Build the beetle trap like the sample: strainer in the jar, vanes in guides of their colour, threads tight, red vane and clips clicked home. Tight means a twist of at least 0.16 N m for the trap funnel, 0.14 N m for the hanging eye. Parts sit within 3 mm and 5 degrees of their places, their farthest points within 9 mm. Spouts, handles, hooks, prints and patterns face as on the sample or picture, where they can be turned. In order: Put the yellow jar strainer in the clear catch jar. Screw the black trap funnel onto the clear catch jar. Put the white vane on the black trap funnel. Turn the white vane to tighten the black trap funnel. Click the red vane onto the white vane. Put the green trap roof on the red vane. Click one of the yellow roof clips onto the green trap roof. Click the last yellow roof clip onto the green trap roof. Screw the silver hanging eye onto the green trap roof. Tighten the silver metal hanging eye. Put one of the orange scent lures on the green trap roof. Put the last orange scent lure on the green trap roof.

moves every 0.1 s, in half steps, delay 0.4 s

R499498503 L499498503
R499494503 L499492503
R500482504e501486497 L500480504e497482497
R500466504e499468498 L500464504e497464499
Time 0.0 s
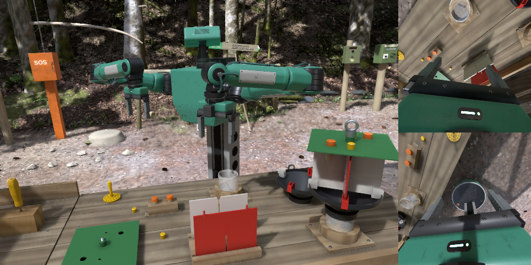C517 R427570548500600500422500563110e367527619 L508575472500600500577500436110e595533503

R500452504e501456497 L502452504e497454497
R500446504e501454497 L502444504e495454498
R501446502e503454497 L499444503e495452498
R501452502e501456497 L499450503e495454498
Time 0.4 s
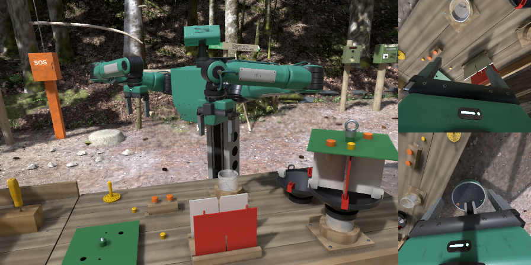C517 R427567548500600500422500563110e367526619 L508572472500600501577500436110e595532503

R499456503e501460497 L499456503e495456498
R500458504e499462498 L500458504e497458497
R500462504e499462498 L500462504e497460497
R500474504e499470498 L500474504e497466497
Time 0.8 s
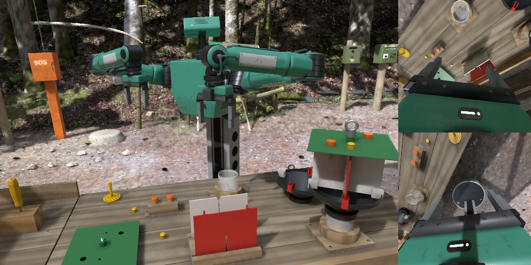C517 R427556548500600500422500563110e367515619 L508561472500600500577500436110e595522503

hold
hold
hold
hold
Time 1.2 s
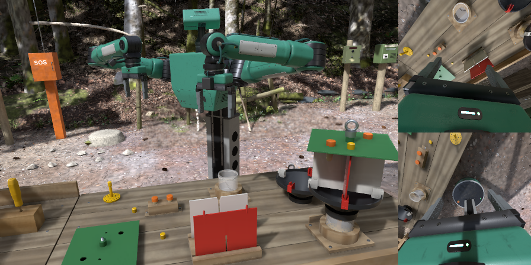C517 R427548548500600500422500563110e367506619 L508553472500600500577500436110e595513503

hold
B500500501
B502499506
B505497515
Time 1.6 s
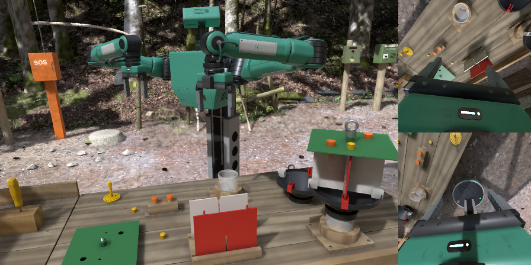C517 R427547548500600500422500563110e367504619 L508553472500600501577500436110e595511503

B508496525
B511495535
B514494543
R501498502 B517492551
B519491558
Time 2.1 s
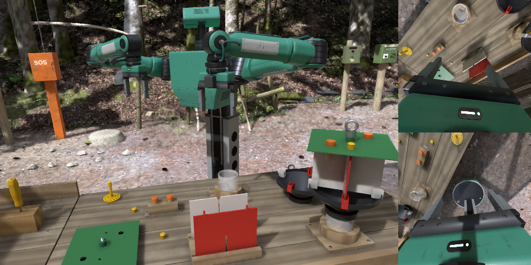C517 R428547546500600500421500561110e366504615 L511552472500600500578500438110e597511505

L499496503 B521491565
B522490571
B524490574
B525489578
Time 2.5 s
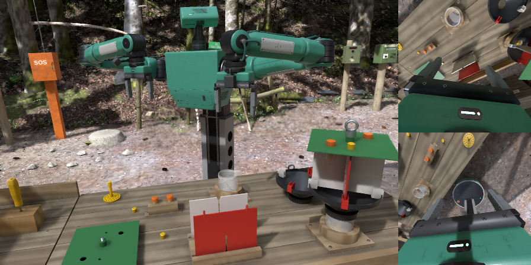C517 R435547534500600500414500551110e365504594 L526552470500600500585500448110e608511514

B526489579
B526488580
B526489579
B525489578
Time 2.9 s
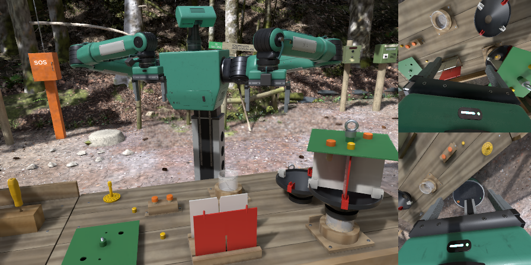C517 R451547515500600500405500531110e369504560 L553552472500600500595500467110e623511532

B524490576
B523490571
B521491566
B519491560
